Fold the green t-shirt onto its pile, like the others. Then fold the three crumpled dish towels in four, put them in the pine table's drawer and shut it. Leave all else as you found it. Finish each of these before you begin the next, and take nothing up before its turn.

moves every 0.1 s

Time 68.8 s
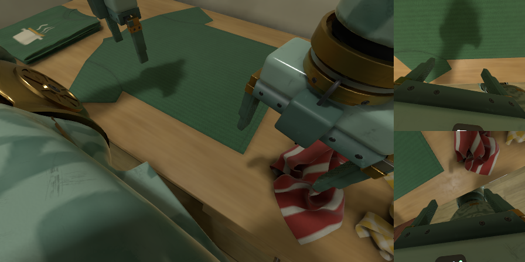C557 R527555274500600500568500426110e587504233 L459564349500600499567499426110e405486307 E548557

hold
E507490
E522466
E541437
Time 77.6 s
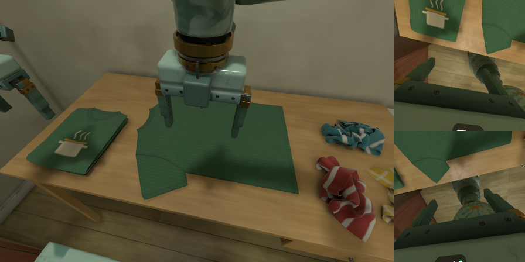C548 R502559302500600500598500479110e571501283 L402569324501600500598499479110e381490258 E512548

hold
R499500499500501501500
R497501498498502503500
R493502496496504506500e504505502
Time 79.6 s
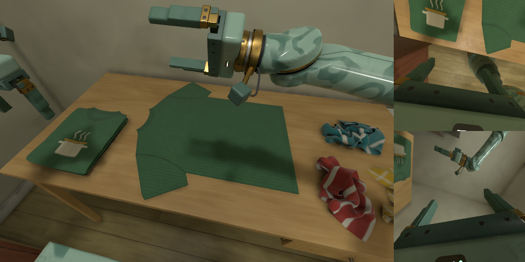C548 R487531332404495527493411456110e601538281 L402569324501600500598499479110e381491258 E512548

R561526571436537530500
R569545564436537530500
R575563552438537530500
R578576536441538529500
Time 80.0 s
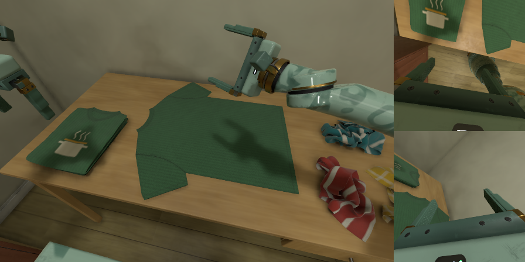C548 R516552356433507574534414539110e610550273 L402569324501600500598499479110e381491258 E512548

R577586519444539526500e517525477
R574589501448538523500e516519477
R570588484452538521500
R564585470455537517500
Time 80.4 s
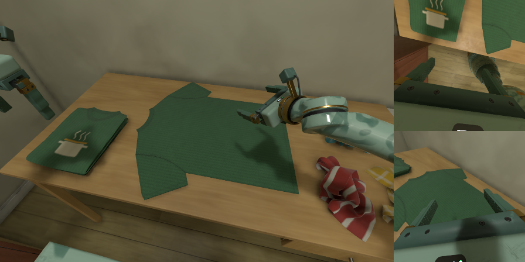C548 R544584356465545582578465552110e617560263 L402569324501600500598499479110e381491258 E512548

R557577460459535513500
R551567453463533509500e510512479
R544557449467530506500e508511481
R537548448471526504500e507508483
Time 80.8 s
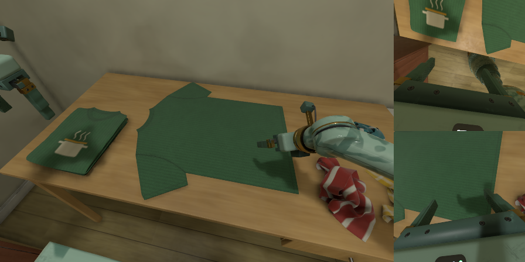C548 R567616335491584554599502513110e622565254 L402569324501600500598499479110e381491258 E512548

R532538451475523502500e506506484
R527530455478520500500e505505487
R521522461482516499500e505503489
R516516468486512499500e504502491
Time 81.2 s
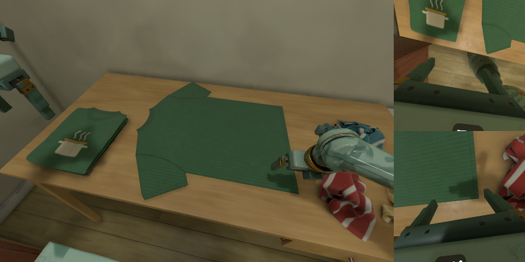C548 R577628317502596529599502486110e624567248 L402569324501600500598499479110e381491258 E512548

R512511475489509499500e502502493
R508507484493506499500
R504503492
R501501497498501500500
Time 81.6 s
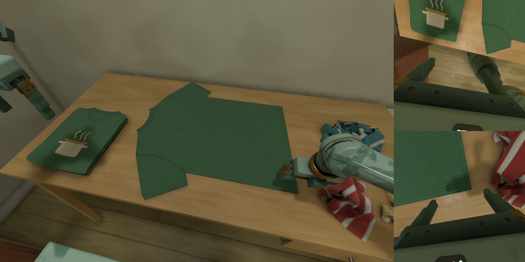C548 R580631311504598521598500479110e625568245 L402569324501600500598499479110e381491258 E512548

hold
R500499500500500500500
hold
L500500499
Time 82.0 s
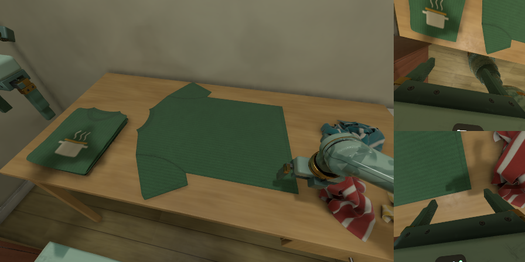C548 R580630311504598520598500478110e625568245 L402569324501600500598499479110e381491258 E512548

L497503497499498500500
L493510494498495500500e492510498
L489518490497491499500e485519496
L487527486496488499500e481526495
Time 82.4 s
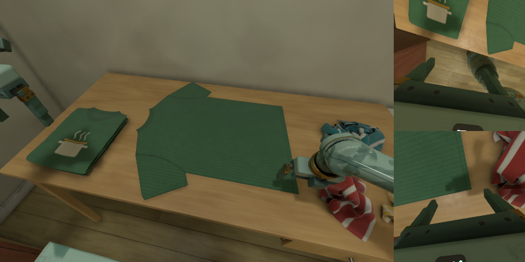C548 R580630311504598520598500478110e625568245 L399574321502600496599498488110e378494257 E512548

L487535482495485500500e479532496
L491543479494484500500e477540497
L498550478493483501500e478548500
L507555479492484502500e481555506
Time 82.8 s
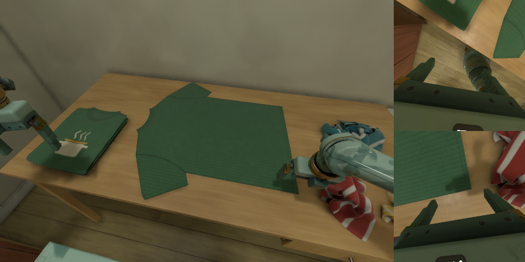C548 R580630311504598520598500478110e625568246 L397594312503599487599498513110e369511256 E512548

L517558481492486503500e485559510
R500500500 L528558484494488504500e492563517
L539555488496490505500e500564522
L548548493499493506500e507562528
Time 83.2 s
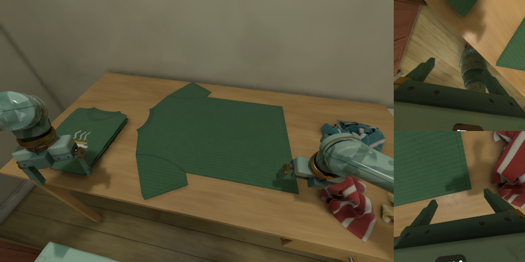C548 R580630311504598520598500478110e625568245 L410618306500598479596506529110e365538263 E512548

L555541498503495506500e515558532
L560532504507497506500e523550537
L561525504510498505500e529543538
L561515506513500504500e532534538
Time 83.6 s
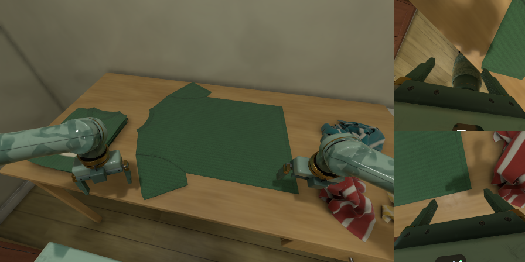C548 R580630311504598520598500478110e625568245 L435631307492599490594511533110e374560278 E512548

L558508507514500502500e534526536
R500499500 L552502508515500501500e533519532
L546499506514501500500e531514528
L538496504512501498500e527509522
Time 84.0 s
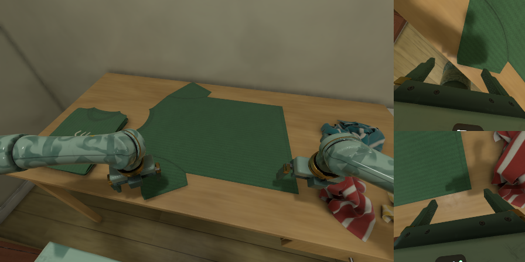C548 R580630311504598520598500478110e625568246 L457632310491599511594505534110e389569293 E512548

L529495503510501498500e520504517
L520496502507501498500e514502511
L511498501504500499500e508501506
hold
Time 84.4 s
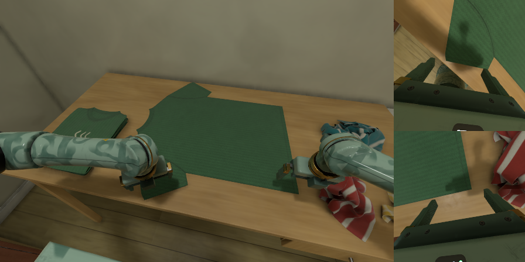C548 R580630311504598520598500478110e625568246 L464630311493598519594501534110e395570298 E512548

hold
hold
hold
hold
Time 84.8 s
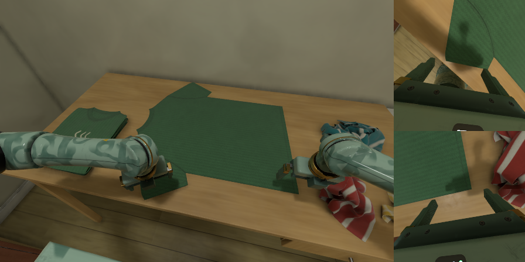C548 R580630311504598520598500478110e625568246 L464630311493598519594500534110e395570298 E512548

L500499499
hold
hold
R502511501500500500474 L502511500500500500474
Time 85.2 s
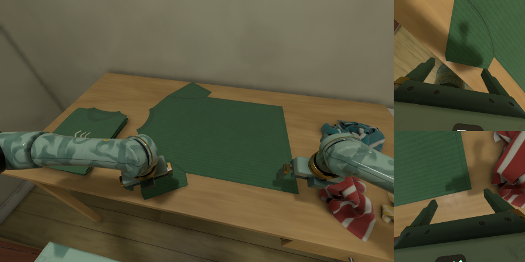C548 R580631311504598520598500478110e625568246 L464631311493598519594500534110e395570298 E512548

R504523502500500500460 L504523501500500500460
R504527503500500500460 L505527501500500500463
R504524503500500500472 L504524502501500500476
R504521502 L503521501
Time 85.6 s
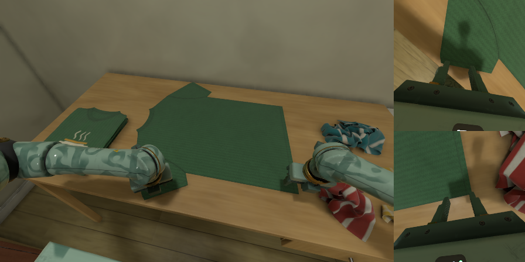C548 R582642313504598520598500478046e623572245 L466642311492598520594501534046e398576297 E512548

R503519501501500500494 L503519500500500499494
R502516501 L503516500
R501513500 L501513501
R501510500500500500500 L500511500
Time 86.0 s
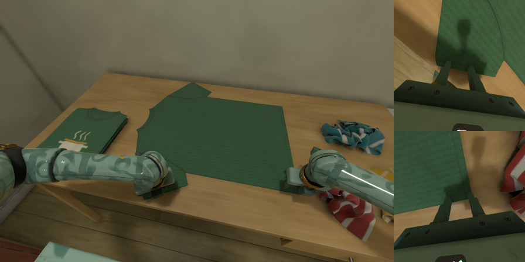C548 R583648313504598520598500478040e621575245 L467648312493598519594500534040e400580295 E512548

R500509499 L500509499
R500507500 L500507500
R500506500 L500506500
R500504500 L500504500
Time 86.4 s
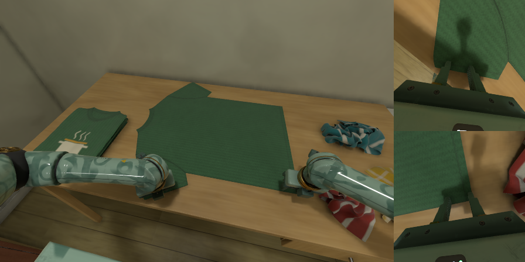C548 R583651313504598520598500478040e620577245 L467651312493598519594500534040e400581294 E512548

R500502499 L500502499
R500502499
hold
hold
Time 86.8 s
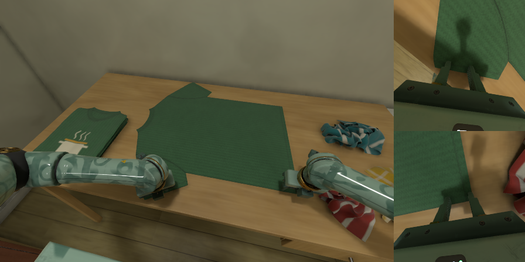C548 R583652314505598521598500478040e620577245 L467652312493598520594500534040e400581295 E512548

R498502500500500500492 L500502500500500500493
R497502500500500500490 L500502500500500500490
R496502500500500500490 L500502499500500501491
R495502500499500500490 L500502499500500501490
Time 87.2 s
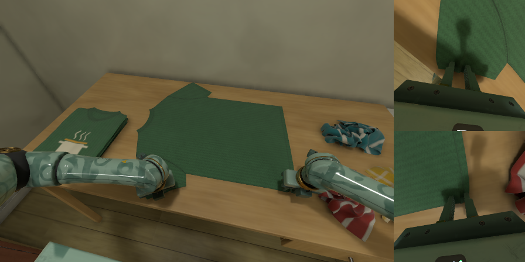C548 R582652314505598521598500478020e620578246 L467652312493598520594500534020e400581295 E512548

R495502500499500500493 L500502499499500500492
R495502500500500501490 L499502499499500500490
R496502500
R496502500500500500495 L499502500500500500495
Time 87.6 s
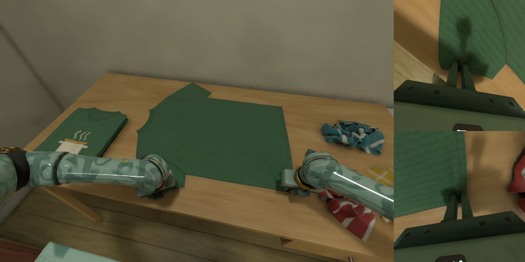C548 R581652314504598521598500478005e619578246 L467652312493598520594500533004e400581295 E512548

R495502501500500500495 L499502500500500500495
R495502501
hold
hold
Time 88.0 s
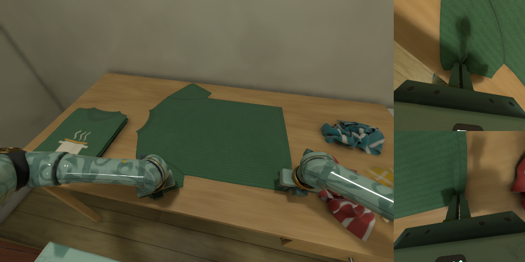C548 R580652314505598521598500478005e619578247 L467652312493598520594500533004e400581295 E512548

R498502500500500500490
hold
hold
hold
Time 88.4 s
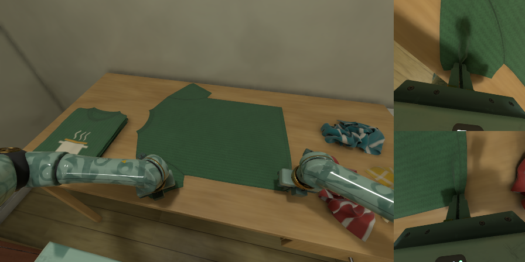C548 R579652314505598521598500478004e619578247 L467652312493598520594500533004e400581295 E512548

hold
hold
R500497500 L499497500
R500492500 L499492500
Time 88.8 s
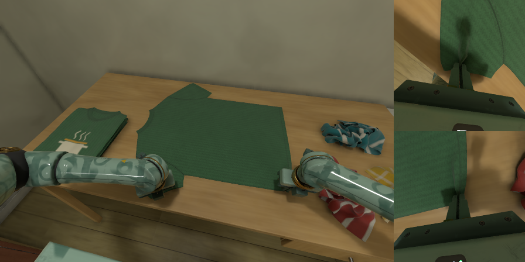C548 R579651314505598521598500478003e619578247 L467651312493598520594500533004e400581294 E512548

R500488501 L500489501
R500488500 L500488501
R500488500 L500488500
R500488501 L500488500
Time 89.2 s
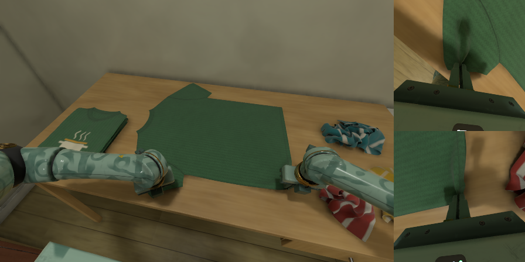C548 R579646314505598521598500478003e620576247 L467646312493598520594500533004e399579296 E512548

R500488501 L500488501
R500489501 L500488501
R500493500
R500497500499500500500
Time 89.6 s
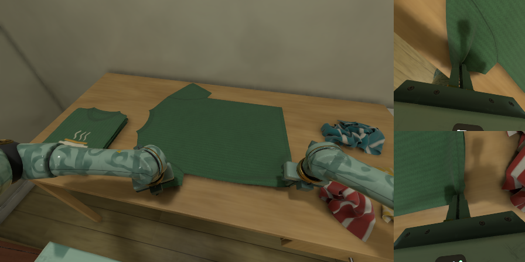C548 R579642315505598521598500478003e621575247 L467642312493598520594500533004e399577297 E512548

L500500499
hold
hold
B498500500
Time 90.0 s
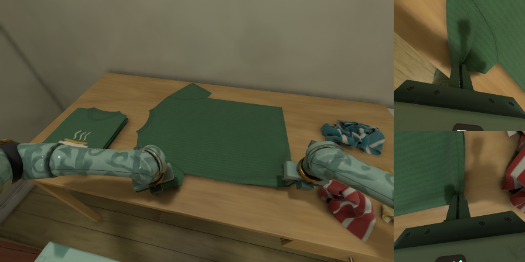C548 R579642315504598520598500478003e621574248 L467642312493598520594500533004e399577297 E512548

B490500500
B476500500
B461500500
B450500500
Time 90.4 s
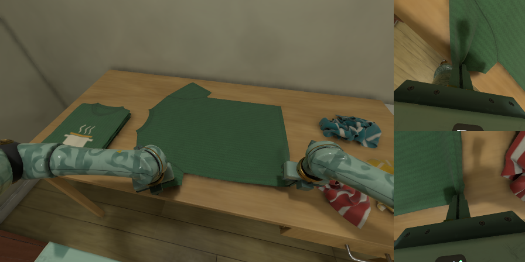C548 R579642315504598519598500478003e620574247 L467642312493598519594500533004e399577296 E512548

B443500500
B441500500
B444500500
B451500500
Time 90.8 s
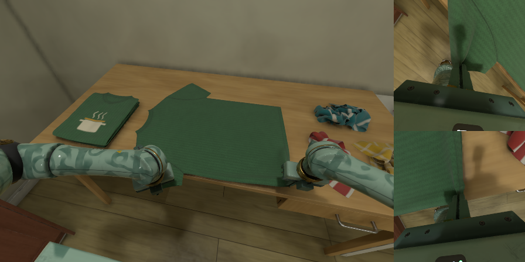C548 R579642315505598520598500478003e621574251 L467642313493598520594500533004e400577300 E512548

B461500500
B475500500
hold
hold
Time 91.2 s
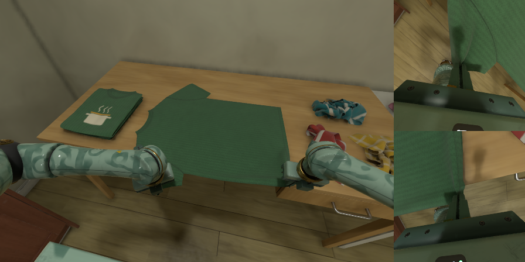C548 R579642315505598520598500478003e621574248 L467642313493598520594500533004e399577297 E512548

hold
hold
hold
hold
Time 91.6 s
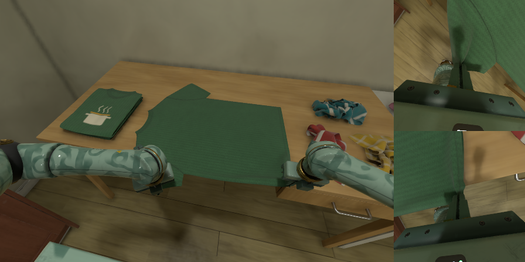C548 R579642315505598520598500478003e621574248 L467642312493598520594500533004e399577297 E512548

hold
hold
R501496505498500500500 L501490503499502500500
R502492510496500501500 L502482508499505499500
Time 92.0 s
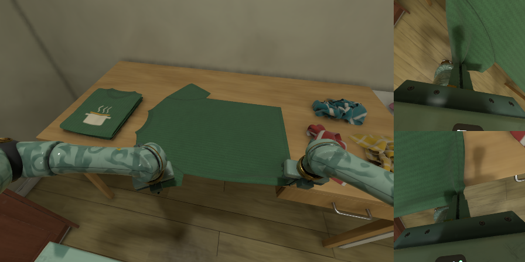C548 R580641317504598518598500478003e620574249 L468639314494598519595500531004e399577297 E512548

R502491513494500501500 L503478511498506499500
R503492513494500501500 L503479510498505500500
R502491513495500501500 L503478510498505500500
R503491512495500501500 L503478510498506499500
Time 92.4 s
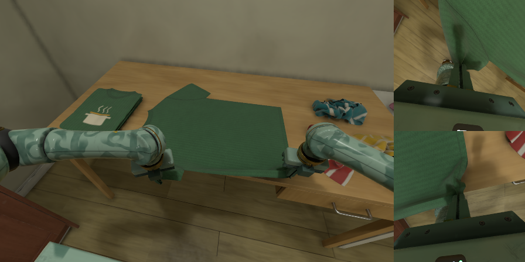C548 R581638322502599510598500478003e618572255 L469631318496598517597500523004e399572300 E512548

R502491512495500501500 L502479510498506499500
R502491513495500501500 L502479510498505500500
R502491513495500501500 L503478510498505500500
R503492511495500501500 L503479510498505500500
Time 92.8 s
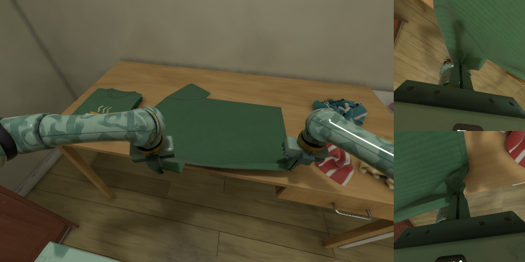C548 R582634327500600502598500479003e614570261 L470621322498599514599500515004e399566303 E512548

R502494507 L501487506499504500500
R500497502499500500500
L500499499500500500500
hold
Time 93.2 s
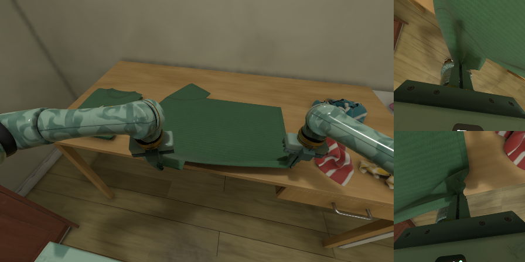C548 R582633329500600500598500479003e613569263 L470619323498599514599500513004e399564304 E512548

R501500500 L500500500
hold
R500500499
hold
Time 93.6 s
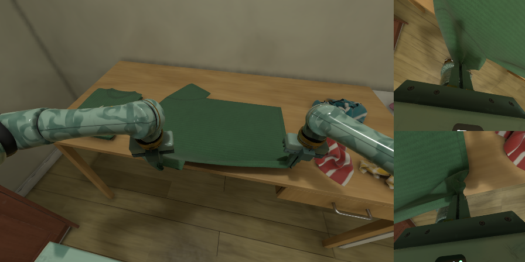C548 R582633329500600500598500479003e613569263 L470619323498599514599500513004e399564304 E512548

R500500497 B502500500
R499499496 B503500500
R499500496 B504500500
R499500494 B506500500
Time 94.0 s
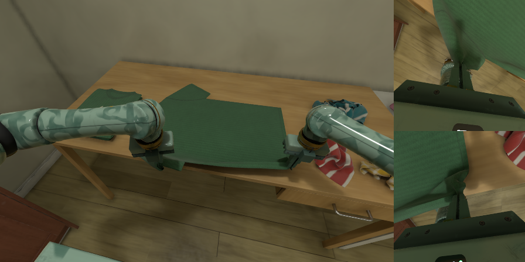C548 R582633327500600500598500479003e614569262 L470619323498599514599500513004e399564303 E512548

R498499493 B507500500
R498500493 B507500500
R498500491499500500500 B508500500
R498500490 B510500500
